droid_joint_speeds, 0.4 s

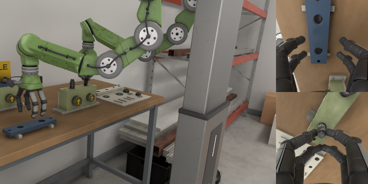R joints -28 21 22 70 119 149 113, 521 41 146, 1 1 -100, 83 56 1, 13, tips 18 -15 146, 18 14 146, -18 5 142, -18 -5 142. L joints 31 -7 44 67 133 130 -78, 436 414 68, 0 0 -100, 100 0 0, 70, tips 18 44 147, 18 -42 147, -18 -42 147, -18 43 147. Torso joints 836. Base. Camera -428 957 426, 54 -80 -25, -81 -58 9

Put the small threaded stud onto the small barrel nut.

[-0.03, 0.00, -0.19, 0.28, -0.19, 0.21, 1.49, 1.00, 0.000, 0.000, 0.000, 0.000, 0.000, 0.000, 0.000, 0.000, 0.000, 0.000, 0.000, 0.000, 0.00, 0.00, 0.00, 0.00, 0.00, 0.00, 0.00, 0.44, 0.000, 0.000, 0.000, 0.000, 0.000, 0.000, 0.000, 0.000, 0.000, 0.000, 0.000, 0.000, 0.000, 0.000, 0.000, 0.000]
